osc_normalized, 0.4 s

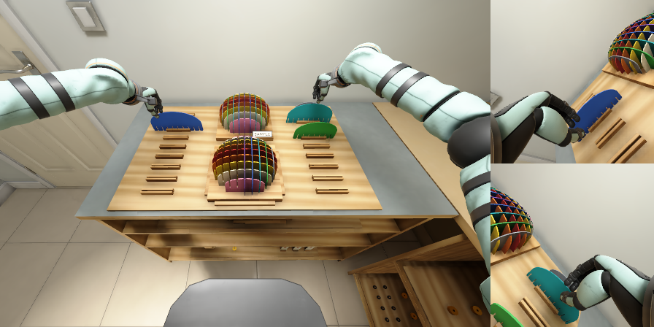R 718 -258 1015, 12 2 -99, 99 11 12, 10, tips 12 28 104, 18 51 105, 3 51 106. L 640 291 1010, 12 0 -99, -99 0 -12, 11, tips 12 -28 104, 18 -51 105, 4 -51 105. Base. Head 0 45. Camera 137 0 1370, 62 0 -78, 0 -100 0

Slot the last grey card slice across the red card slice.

[0.145, -0.187, -0.026, -0.009, 0.005, -0.137, 0.75, 0.000, 0.000, 0.000, 0.000, 0.000, 0.000, 0.000, 0.000, 0.000, 0.000, 0.000, 0.000, 0.000, 0.000, 0.000, 0.73, 0.000, 0.000, 0.000, 0.000, 0.000, 0.000, 0.000, 0.000, 0.000, 0.000, 0.000, 0.000, 0.000, 0.000]
